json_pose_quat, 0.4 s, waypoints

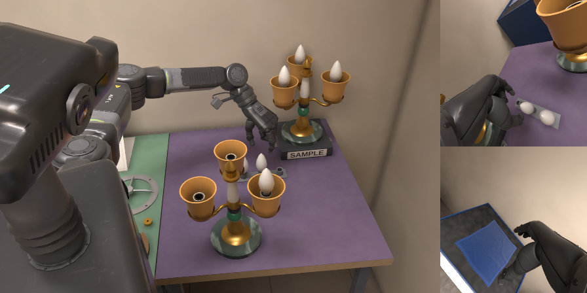R 339 -518 510, 0 0 -100, 100 0 0, 96, tips 15 -12 123, 21 106 124, 4 106 125, -13 107 122, -28 104 102. L 466 456 125, 0 0 -100, -50 87 0, 30, tips 15 -15 124, 15 -77 125, 6 -44 74, -10 -40 66, -21 -39 59. Base. Camera 91 -308 811, 24 74 -62, 93 -37 -8
{"right": {"position": [0.339, -0.518, 0.510], "rotation": [0.001, 0.707, 0.707, 0.002], "gripper": 0.096, "thumb": [0.015, -0.012, 0.123], "index": [0.021, 0.106, 0.124], "middle": [0.004, 0.106, 0.125], "ring": [-0.013, 0.107, 0.122], "little": [-0.028, 0.104, 0.102]}, "left": {"position": [0.466, 0.456, 0.125], "rotation": [0.000, -0.258, 0.966, 0.001], "gripper": 0.030, "thumb": [0.015, -0.015, 0.124], "index": [0.015, -0.077, 0.125], "middle": [0.006, -0.044, 0.074], "ring": [-0.010, -0.040, 0.066], "little": [-0.021, -0.039, 0.059]}, "base": [0.000, 0.000, 0.000]}

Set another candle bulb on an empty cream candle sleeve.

{"right": {"position": [0.339, -0.517, 0.510]}, "left": {"position": [0.466, 0.457, 0.070], "index": [0.015, -0.078, 0.125], "middle": [0.006, -0.043, 0.074]}}
